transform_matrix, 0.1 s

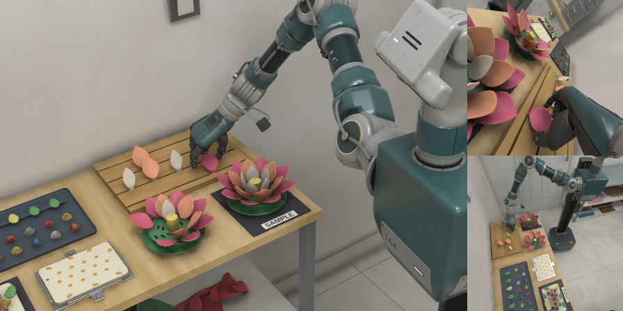R 195 -668 38, 7 -26 -96, 99 14 4, 34, tips 15 12 124, 15 80 125, 6 43 74, -10 40 66, -22 39 60. Base. Camera 659 681 1035, -30 -76 -57, -91 40 -5
matrix: -0.128 0.989 0.072 0.195 0.955 0.143 -0.260 -0.668 -0.267 0.035 -0.963 0.038; gripper: 0.034; thumb: 0.015 0.012 0.124; index: 0.015 0.080 0.125; middle: 0.006 0.043 0.074; ring: -0.010 0.040 0.066; little: -0.022 0.039 0.060
base: 0.000 0.000 0.000

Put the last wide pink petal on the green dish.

matrix: -0.128 0.989 0.072 0.200 0.955 0.143 -0.260 -0.667 -0.267 0.035 -0.963 0.041; thumb: 0.015 0.013 0.124; ring: -0.010 0.041 0.066; little: -0.021 0.039 0.059
